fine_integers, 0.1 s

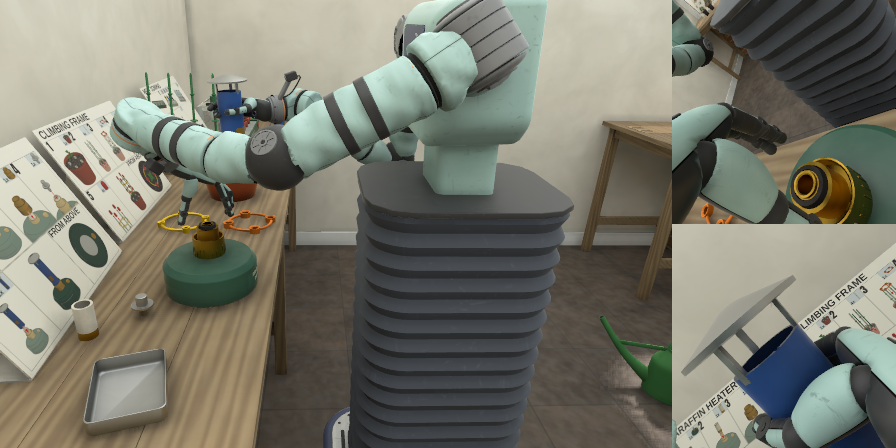R 451 -131 314, 49 87 -4, 87 -49 0, 21, tips 13 22 103, 17 65 107, 3 46 104. L 458 51 152, 0 1 -100, 85 53 0, 80, tips 13 7 104, 18 -86 105, 3 -85 106. Base. Camera 246 894 495, -4 -92 -39, -100 3 2
45087,-13145,31375,-16168,-9444,-15487,2123,1327,2186,10273,1701,6492,10675,347,4646,10417,45844,5072,15168,-15208,-27431,-89,7995,1298,719,10431,1811,-8552,10546,331,-8520,10564,0,0,0

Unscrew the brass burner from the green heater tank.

45081,-13181,31383,-16178,-9452,-15480,665,1402,4237,9694,1700,6181,10671,433,3040,9614,45860,5040,15017,-15202,-27438,-98,7695,1298,419,10431,1811,-8452,10546,331,-8320,10564,9,-4,-2
